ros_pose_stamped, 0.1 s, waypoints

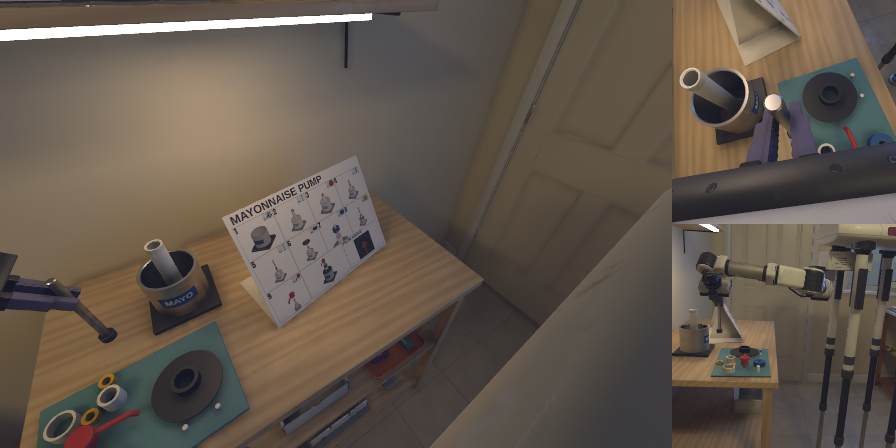R 701 155 257, -8 -70 -71, -99 11 1, 13. Base. Camera 239 -49 637, 62 -44 -65, -58 -82 0
pose: {position: {x: 0.7006, y: 0.1546, z: 0.2570}, orientation: {x: 0.617, y: -0.688, z: 0.251, w: 0.286}}
gripper: {position: 0.0129}
base: {forward: 0.0000, left: 0.0000, turn_left: 0.000}

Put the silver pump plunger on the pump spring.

pose: {position: {x: 0.7317, y: 0.1242, z: 0.2949}, orientation: {x: 0.612, y: -0.692, z: 0.255, w: 0.286}}
gripper: {position: 0.0000}
base: {forward: 0.0002, left: -0.0004, turn_left: -0.001}
